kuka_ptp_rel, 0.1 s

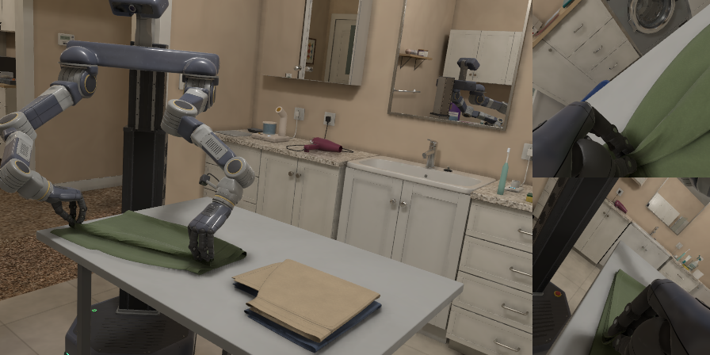R joints 21 62 -77 38 111 -106 -121, 455 -112 834, -25 23 -94, -70 63 34, 0, tips 10 40 123, 21 47 124, 2 52 127, -13 47 121, -28 49 109. L joints -4 78 106 40 -54 -68 -94, 662 267 834, 0 0 -100, -74 67 0, 1, tips 17 -36 125, 22 -52 126, 8 -51 125, -13 -47 121, -28 -49 109. Torso joints 586. Base. Camera 1862 304 1326, -97 9 -22, 7 99 9

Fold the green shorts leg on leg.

R: PTP_REL {A1 0.30, A2 0.29, A3 -0.18, A4 0.63, A5 -0.49, A6 0.39, A7 0.29}
R: SET_thumb({thumb_x -2.5, thumb_y -21.5, thumb_z 10.0})
R: SET_index({index_x 1.5, index_y 19.0, index_z 6.8})
R: SET_middle({middle_x -1.5, middle_y 16.0, middle_z 4.3})
R: SET_ring({ring_x -0.5, ring_y 10.6, ring_z 1.0})
R: SET_little({little_x -1.5, little_y 9.6, little_z 1.0})
L: PTP_REL {A1 0.04, A2 -0.05, A3 -0.12, A4 -0.56, A5 -0.08, A6 0.27, A7 0.48}
L: GRIP(0.0)
L: SET_thumb({thumb_x -2.5, thumb_y 22.0, thumb_z 11.0})
L: SET_index({index_x 2.0, index_y -18.0, index_z 6.5})
L: SET_middle({middle_x -0.4, middle_y -13.7, middle_z 3.0})
L: SET_ring({ring_x -0.5, ring_y -10.6, ring_z 1.0})
L: SET_little({little_x -1.5, little_y -10.5, little_z 1.5})
